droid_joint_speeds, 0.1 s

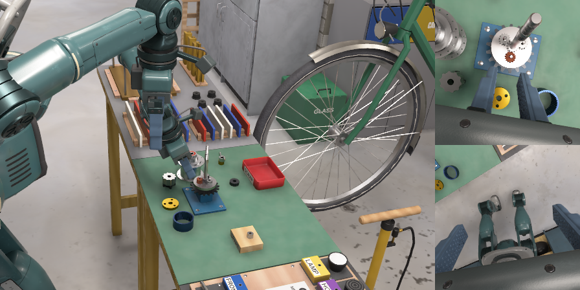R joints 150 22 -120 84 -36 97 -130, 402 -109 416, 0 0 -100, 0 -100 0, 110. L joints 107 47 -115 119 -111 73 91, 475 206 107, 40 11 -91, 27 -96 0, 27. Torso joints 404. Base. Camera 430 -971 904, 8 85 -52, 100 -6 7

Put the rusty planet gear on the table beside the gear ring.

[0.00, 0.01, 0.00, 0.01, 0.00, 0.00, 0.00, 0.00, -0.08, -0.05, 0.02, -0.28, 0.02, -0.10, -0.19, 0.76, 0.000, 0.000, 0.000, 0.00]
